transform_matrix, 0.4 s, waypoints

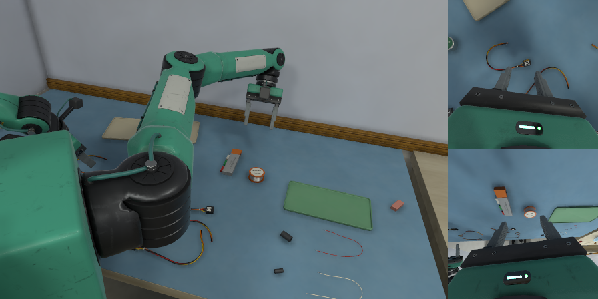R 491 -690 127, -40 34 -85, -56 -83 -7, 72. L 549 -161 98, 30 -39 -87, -91 -40 -14, 51. Camera -286 -185 657, 74 -37 -57, -42 -91 4
right matrix: 0.725 -0.557 -0.405 0.491 -0.446 -0.828 0.340 -0.690 -0.524 -0.066 -0.849 0.127; gripper: 0.072
left matrix: 0.290 -0.908 0.302 0.549 -0.830 -0.396 -0.393 -0.161 0.476 -0.137 -0.868 0.098; gripper: 0.051

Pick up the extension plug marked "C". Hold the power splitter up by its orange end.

right matrix: 0.591 -0.651 -0.476 0.533 -0.501 -0.759 0.416 -0.663 -0.632 -0.007 -0.775 0.080; gripper: 0.064
left matrix: 0.525 -0.723 0.449 0.541 -0.580 -0.690 -0.433 -0.173 0.623 -0.033 -0.782 0.065; gripper: 0.060
